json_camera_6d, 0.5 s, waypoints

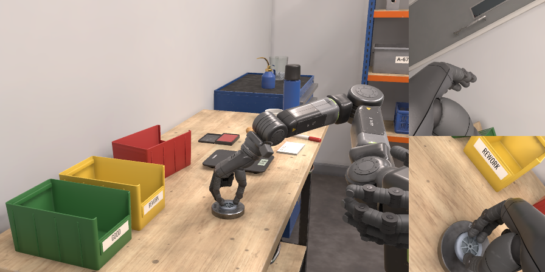R 66 172 1172, 1 95 30, -100 0 2, 22, tips 15 29 124, 23 66 126, 6 65 126, -10 40 66, -22 39 60. L 202 44 503, -73 -31 60, 68 -38 63, 96, tips 15 12 123, 21 -106 124, 4 -106 125, -13 -107 122, -28 -104 102. Camera 545, -1 -96 -29
{"right": {"position": [0.066, 0.172, 1.172], "rotation": [-0.022, 0.297, -0.955, -1.000, 0.003, 0.024], "gripper": 0.022, "thumb": [0.015, 0.029, 0.124], "index": [0.023, 0.066, 0.126], "middle": [0.006, 0.065, 0.126], "ring": [-0.010, 0.040, 0.066], "little": [-0.022, 0.039, 0.060]}, "left": {"position": [0.202, 0.044, 0.503], "rotation": [-0.033, -0.871, -0.491, 0.680, -0.379, 0.628], "gripper": 0.096, "thumb": [0.015, 0.012, 0.123], "index": [0.021, -0.106, 0.124], "middle": [0.004, -0.106, 0.125], "ring": [-0.013, -0.107, 0.122], "little": [-0.028, -0.104, 0.102]}}

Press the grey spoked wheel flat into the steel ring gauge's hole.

{"right": {"position": [0.064, 0.123, 1.157], "rotation": [-0.040, 0.328, -0.944, -0.998, -0.068, 0.019], "gripper": 0.081, "thumb": [0.015, -0.002, 0.124], "index": [0.023, 0.096, 0.126], "middle": [0.006, 0.096, 0.126], "ring": [-0.010, 0.040, 0.065], "little": [-0.021, 0.039, 0.060]}, "left": {"position": [0.201, 0.044, 0.504], "rotation": [-0.033, -0.870, -0.491, 0.679, -0.380, 0.628], "gripper": 0.096, "thumb": [0.015, 0.012, 0.123], "index": [0.021, -0.106, 0.124], "middle": [0.004, -0.106, 0.125], "ring": [-0.013, -0.107, 0.122], "little": [-0.028, -0.104, 0.102]}}
